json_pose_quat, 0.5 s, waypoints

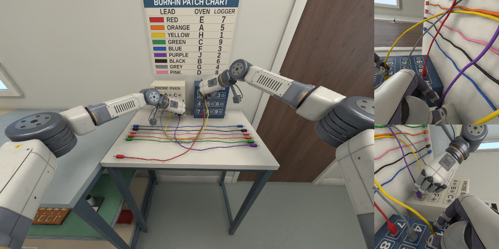R 751 -88 153, 70 6 -71, -8 100 0, 0, tips 17 36 125, 16 55 126, 6 44 73, -10 41 65, -22 39 59. L 750 42 52, 70 -7 -71, 10 100 0, 0, tips 18 -39 124, 17 -56 125, 7 -45 65, -10 -42 58, -21 -40 53. Base. Head 0 34. Camera 137 0 399, 83 0 -56, 0 -100 0
{"right": {"position": [0.751, -0.088, 0.153], "rotation": [0.381, -0.039, 0.923, 0.015], "gripper": 0.000, "thumb": [0.017, 0.036, 0.125], "index": [0.016, 0.055, 0.126], "middle": [0.006, 0.044, 0.073], "ring": [-0.010, 0.041, 0.065], "little": [-0.022, 0.039, 0.059]}, "left": {"position": [0.750, 0.042, 0.052], "rotation": [0.382, 0.044, 0.923, -0.020], "gripper": 0.000, "thumb": [0.018, -0.039, 0.124], "index": [0.017, -0.056, 0.125], "middle": [0.007, -0.045, 0.065], "ring": [-0.010, -0.042, 0.058], "little": [-0.021, -0.040, 0.053]}, "base": [0.000, 0.000, 0.000], "head": [0.001, 0.599]}

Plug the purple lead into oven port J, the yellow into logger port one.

{"right": {"position": [0.753, -0.088, 0.153], "thumb": [0.015, 0.037, 0.124], "index": [0.016, 0.053, 0.125], "ring": [-0.010, 0.041, 0.064], "little": [-0.021, 0.039, 0.059]}, "left": {"position": [0.767, 0.045, 0.051], "rotation": [0.384, 0.053, 0.921, -0.023], "thumb": [0.016, -0.046, 0.122], "index": [0.018, -0.050, 0.123], "middle": [0.007, -0.044, 0.065], "little": [-0.021, -0.041, 0.052]}, "head": [-0.001, 0.600]}
